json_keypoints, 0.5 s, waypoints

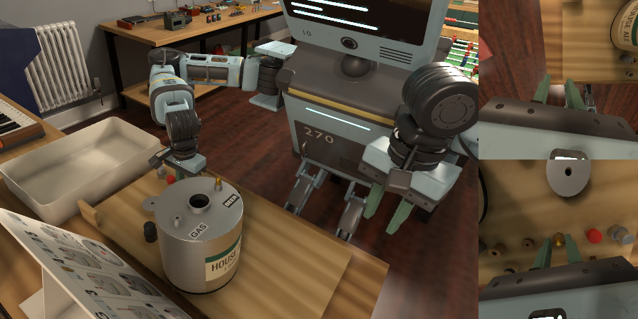R 434 -294 839, 0 0 -100, 2 -100 0, 26. L 476 184 1076, 0 0 -100, -27 -96 -1, 30. Base. Camera 889 169 1432, -67 -43 -61, -57 82 5
{"right": {"points": [434.4, -294.0, 959.0, 433.9, -271.1, 839.0, 434.8, -317.5, 839.1]}, "left": {"points": [475.8, 183.2, 1196.1, 469.3, 159.8, 1075.9, 482.9, 207.7, 1076.2]}, "base": [0.0, 0.0, 0.000]}

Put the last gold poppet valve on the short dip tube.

{"right": {"points": [434.2, -294.1, 959.9, 434.1, -284.2, 839.9, 434.5, -304.5, 840.0]}, "left": {"points": [476.1, 183.5, 1195.9, 469.6, 160.1, 1075.8, 483.2, 208.1, 1076.0]}, "base": [-0.2, -0.1, 0.000]}
